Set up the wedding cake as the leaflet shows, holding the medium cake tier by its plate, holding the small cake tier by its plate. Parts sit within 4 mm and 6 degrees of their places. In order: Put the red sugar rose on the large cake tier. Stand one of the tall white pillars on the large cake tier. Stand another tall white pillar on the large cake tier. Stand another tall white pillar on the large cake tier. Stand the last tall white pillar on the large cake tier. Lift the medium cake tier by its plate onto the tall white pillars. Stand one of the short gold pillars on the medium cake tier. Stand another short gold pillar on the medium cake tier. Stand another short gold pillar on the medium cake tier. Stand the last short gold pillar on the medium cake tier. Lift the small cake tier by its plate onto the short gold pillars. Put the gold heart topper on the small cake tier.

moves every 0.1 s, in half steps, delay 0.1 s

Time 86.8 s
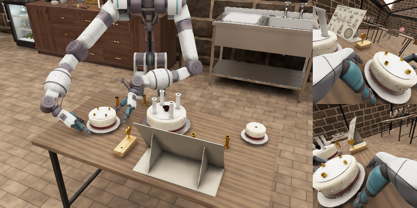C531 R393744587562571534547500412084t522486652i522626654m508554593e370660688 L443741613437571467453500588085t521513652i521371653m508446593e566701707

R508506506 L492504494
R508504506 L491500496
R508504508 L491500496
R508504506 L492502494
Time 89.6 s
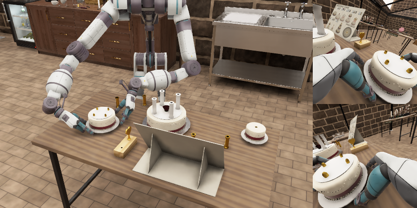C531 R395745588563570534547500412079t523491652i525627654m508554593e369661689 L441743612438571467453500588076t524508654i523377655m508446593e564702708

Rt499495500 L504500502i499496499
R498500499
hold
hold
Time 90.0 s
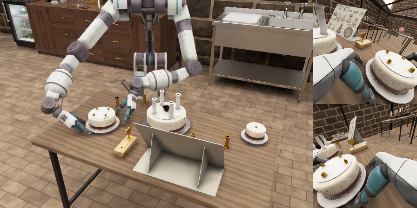C531 R393744587563570533547500412085t522486652i522629653m508554593e371660688 L443743612438571467453500588085t522514652i522370653m508446593e565702709

R502502501
R502504501 L498504499
R504506502 L498506499
R504508502 L496508498
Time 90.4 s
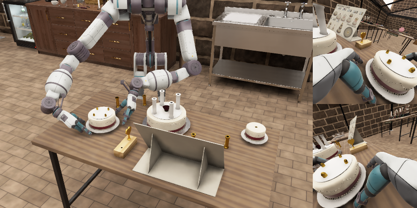C531 R394744587562571533547500412085t522486652i522629653m508554593e371660688 L443744612438571467453500588085t522514652i522370653m508446593e565702709

R504508502 L496508498
R504506502 L496508498
R504506502 L496506498
R505506504 L494502498
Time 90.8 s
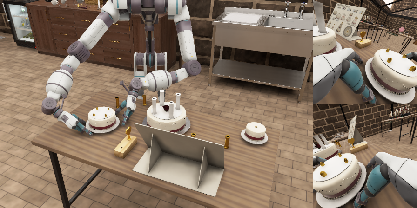C531 R394746588562571534547500412085t522486652i522629653m508554593e371661688 L442745612438571467453500588085t522514652i522370653m508446593e564703709

R507504505 L493500497
R508504506 L491502496
R509504504 L491502496
R508504506 L492504494
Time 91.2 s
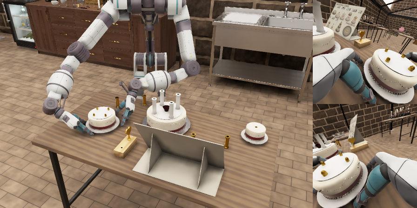C531 R396747588562571534547500412085t522486652i522629653m508554593e370662689 L440746611438571467453500588085t522514652i522370653m508446593e562703709

R508504506t499500500 L492504494
R508504506 L492504494t499500500
R509502504498500499500 L491502496
R509502504t498501500 L491502496t498499500
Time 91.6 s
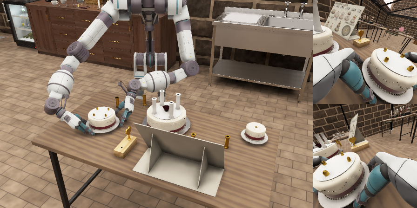C531 R398747589562571534547500412087t522485652i521630653m508554593e369662691 L439746610437571467453500588087t522515651i522370653m508446593e561703708

R511504505 L491502496
R510504506t499502501i501500500 L492502494t498498500
R512504507t499503501 L493502495t498497501
R512504507t499504501 L492502494
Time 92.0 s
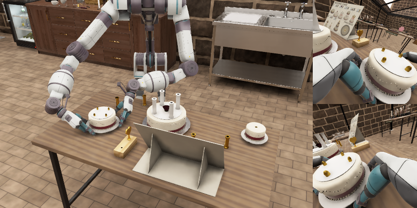C531 R399747590562571534547500412088t521484651i521630652m508554593e367663693 L437746610437571468453499588088t522516651i521370653m508446593e559703707

R513504505i502499501 L490502494t499495501
Rt501505502
Rt501506502i503498501 Lt502493502i502502501
R509506504t502506502i504497501
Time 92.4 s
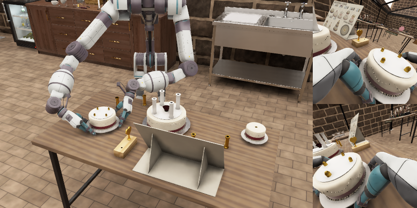C531 R399747590562571534547501412089t519484651i520631652m508554593e366663694 L436746609437571468453499588090t519517650i520369652m508446593e558703707

Rt502507502i504497502 Lt502492503
Rt503507502i505496502 Lt503491503i503503502
hold
Rt503507503i504494503 Lt503490503i503504502
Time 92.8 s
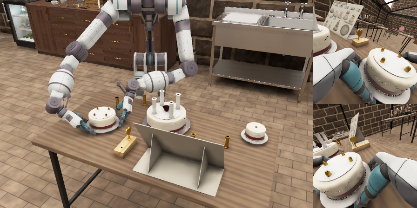C531 R399747591562571534547501412089t520484651i521632652m508554593e366663694 L436746609437571468453499588089t520517651i521369652m508446593e558703707

Rt503508503 Li503504502
Ri504494503 Lt503490502
R509502504t503509503i504493503 L494500498t503491502i503504502
R510490502t504509503 L494488498t503492502
R512474503 L495470496i503505502
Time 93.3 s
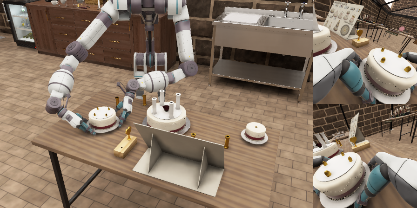C531 R399747591562571534547501412088t520485651i522631652m508554593e366663694 L437746609437571468453499588088t521516651i521369652m508446593e558703707

R518448503i504493503 L500444496t503494501e509490484
R524426506t506509503i504492503 L508422497i504507503e519482480
R536416508498500499500 L522412498498504499500t507495501e533478477
R546414510500504500500i504491503 L534410497500506500500i504509503e546474478
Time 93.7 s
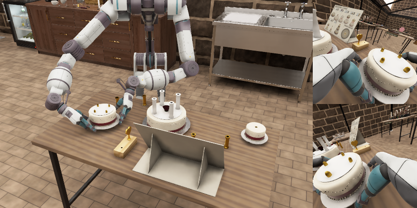C531 R401738590562571533546500411087t519486652i522632652m508554593e359660699 L438737609438571467453500588085t518512651i521367651m508446593e561702705

R554418512501506498500t507508502 L545414495499508502500t508497501i504510504e559470477
R561420510499506497500t508508503i504490504 L551418493499510502500t508497501i504510504e566466478
R566424512499508497500 L558424492500512500500t509497501i504510504e572462478
R569424511501508498500t508508503 L560424492500512500500i504511504e574458479
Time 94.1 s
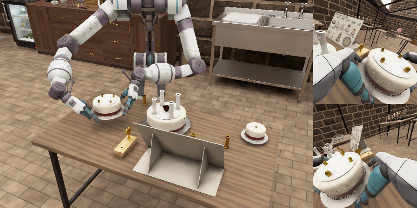C531 R409722591563572530542500409086t520486652i522631652m508554593e349654705 L448721608437571469457500590085t519513651i521368652m508446593e572696701

R573426513501508498500i503489504 L561424493501512503500t509496502e573454481
R573426511499508497500t508509503 L561424493501512503500t509495502e572452482
R574428514499508497500t509509503 L561426493500512500500t509495502i504510504e571450486
R575428512499508497500t509510503 L562426491500510500500e570446488
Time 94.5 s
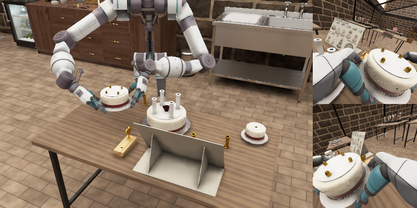C531 R420709592565572526537501407087t520485651i521630653m508554593e343648709 L459708607435571474462500593087t520516650i521370653m508446593e588687699

R580430511499508497500 L566430493499510502500t509492502e575442492
R585440514501508498500t508512503i504491503 L570438492501512503500t509492502
R594452513501508498500t508512504e501476481 L577450493502512501500i504507503
R599456513499508497500e506478476 L581454493499512502500
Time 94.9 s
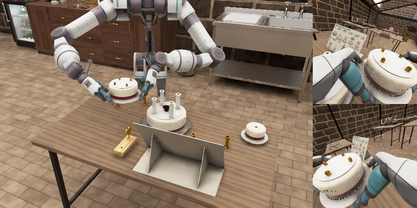C531 R435695594567572521529501404087t521484651i521629653m508554593e340642708 L476694605433571479470500595086t522515651i522372653m508446593e604676698

R602468514499508497500t508513504e512482470 L585466494499510502500i504507502
R604480515501508498500i505492503e518490466 L587478493499510502500i504508503
R605484513499508497500i505493503e524494462 L588482491499510502500t509495501
R607490514499508497500t509514504e530500460 L588490491500510500500t509496501
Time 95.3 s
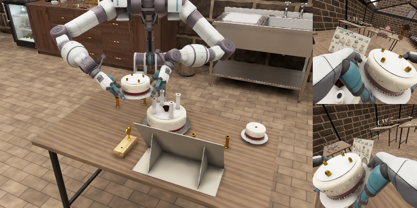C531 R453690595568571516522500403086t520485651i521628653m508554593e342638703 L494688604432571484477500597085t522514651i522370653m508446593e621664703

R607496514501508498500e536508461 L589494494500510500500t509496501
R608492512501508498500 L589494494499510502500t510496501i503509503
R606490511498508499500t509512503 L587492493499510502500t510496501
R605496513498508499500t509511503 L586498497501508503500t509496501i503509503
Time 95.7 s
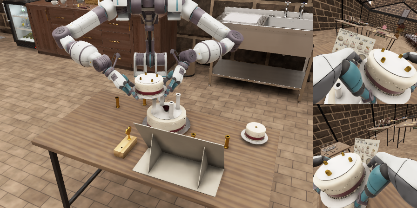C531 R472689596569571512516501401085t521486652i522630653m508554593e348639696 L514688602431571489484500599085t523514651i522370653m508446593e635650711

R600498509 L580498496499506502500t508496500
R590500507499502497500t508509502e553536466 L570502499i502509503
R569506505t508508502e541526474 L548508500t509496501
R548510505t507507502i504490504 L527512503t504495501
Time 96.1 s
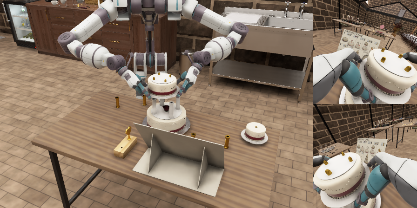C531 R490690597570571509512501401085t522487652i522630653m508554593e358647690 L532689601430571492488500599086t523514651i522370653m508446593e644640718

R527504503t506506501 L506506502500500500500
Rt506506501i503491503 L495498502t498492502
R509494504 Lt504492502i504508503
Rt505506501
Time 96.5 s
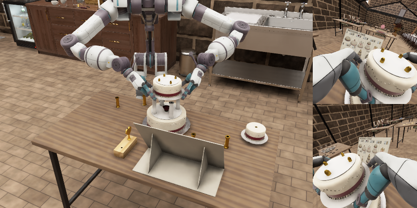C531 R495693597570571509512501401086t523485651i522629653m508554593e361649688 L537691601430571492488500599087t520516650i521372653m508446593e645638720

Lt505493502i505508503
Lt507493502
Rt507504501
hold
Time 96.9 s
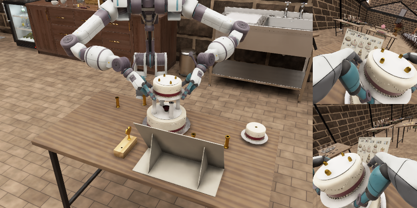C531 R495693598570571508511501401085t523487651i522630653m508554593e361650688 L537691601430571492487499599087t519517649i521372653m508446593e645638720

R507494503496498498500 L490496504497502501500t507492503i505506502
R507498505494498500500t505505501 L489500506493502501500t506492503
R506502507492498499500i503490503 L488502508491502501500t507492503i505505502
R508500506492496499500t504505501 L486502507491502501500t506491503
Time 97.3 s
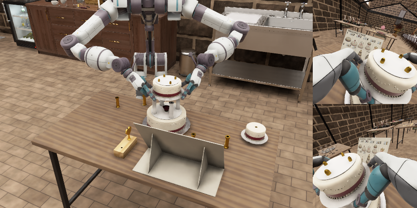C531 R495694598570571507511498401085t524486651i522630653m508554593e361650689 L537692602430571490487502599088t519518648i522373654m508446593e645639721

R508498506t503505501 L487498505t507491503i504504502
R507496503496498498500 Lt506491503i504503501
Lt501490503
Rt504504501 Lt501491503i504503502
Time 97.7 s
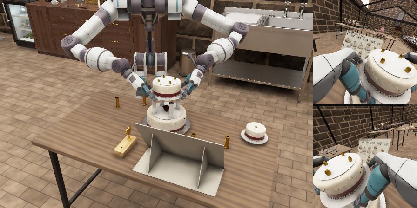C531 R495695598570571505512495401085t522487651i521630652m508554593e361652690 L537693602431571487487505599088t520517649i522372653m508446593e645641722

L490494504t505492503
Ri505490503
Lt508493503i503504502
Lt509493502
Ri504489503
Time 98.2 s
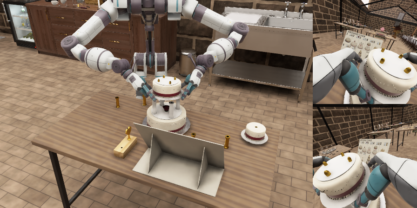C531 R495695598570571504512495401084t521487651i522629653m508554593e361652691 L536693602430571488487505599088t517516649i522369652m508446593e645641722

R508496501502496501500i504488504 L490498502500500500500i503506502
R509500499503496499500t505504500i504486504 L491500501i503507503
R510500502i503485504 L491502501502500501500t507494503
R509502504i503484504 L491500501
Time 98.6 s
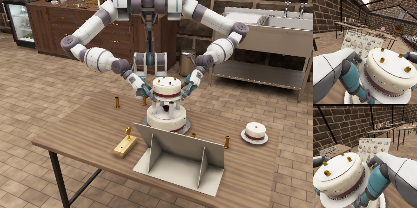C531 R495696597570571506512496401084t521487651i522628653m508554593e361652690 L537694602431571488487504599087t519515649i522369652m508446593e645641722

R507500503t503505501 L489500500i503507503
R508498501t503504501 L489498500
R508498501t507504501 L489498500t502492502
R510500502t506504501 L489498500t506492502
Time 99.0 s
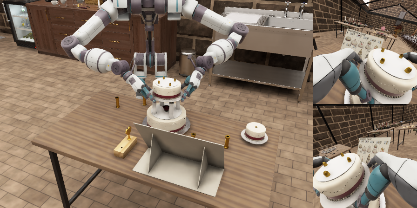C531 R495697597570571506512496401083t520487651i522625654m508554593e361652690 L536696602431571488486503599088t518517649i521371653m508446593e644642722

R510502502503496499500 L489498500502502501500e498496490
R508502501505498498500 L491498501503502499500t509492503e497492486
R508498501505498498500 L489494500505502498500i504505502
R509500504507498499500 L490496502505502498500t506492503
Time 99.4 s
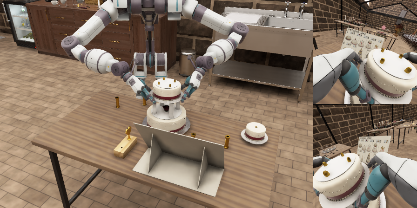C531 R495699597571570507512498401082t521487651i522625654m508554593e362652690 L537697602431572489486501599088t518517649i521371653m508446593e644641721

R509496504 L491492501t508492503
R509494504
Lt507492503
Lt502491503i505504502
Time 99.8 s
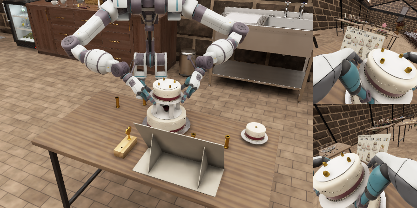C531 R495700597571570509512501401082t521487651i522624654m508554593e362652689 L537698602432573491486499599088t519517649i521372653m508446593e644641720

Lt507492503i505503502
Lt502491503
Lt509492503
hold
R509496504 L491496501
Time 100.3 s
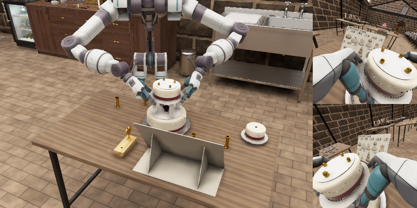C531 R495699597571570509512501401081t521488651i522624654m508554593e362652689 L536698602432573491486499599088t517517649i522371653m508446593e644641720

R509502504 L491500501
R508506506 L491502501t505492503
R505504504 L493502501t507492502i503503501
R495498502 L506498502t502491502
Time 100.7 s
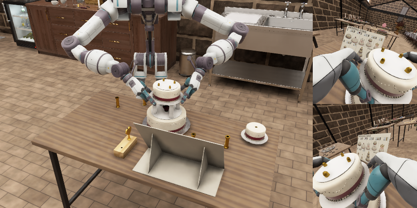C531 R495701597571570509512501401081t521488651i522624654m508554593e362653690 L537699602432573491487499599088t518517649i523371653m508446593e644641720

R480496500 L522498505t507492502i502503501
R461492499e474470506 L540494508t505493503
R446488495 L553490509t505496502i500498499
R442476493t498498501i499502500 L557480509t500501501i498494498
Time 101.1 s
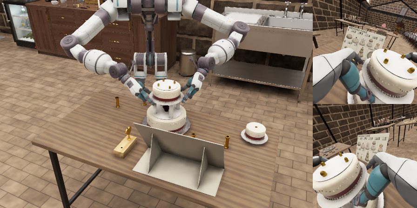C531 R491701597571569510513501401074t525490651i525615657m508554593e359650691 L541699603432572491487500599078t523510651i525378655m508446593e646639722

R448468494t496496500i497513497 L552470506t495503500i497492497
R460464496i497515496 L540464504t497504500
R471470497t498498500i498512497 L530468502t500503499
R484484498 L514482502t501502500
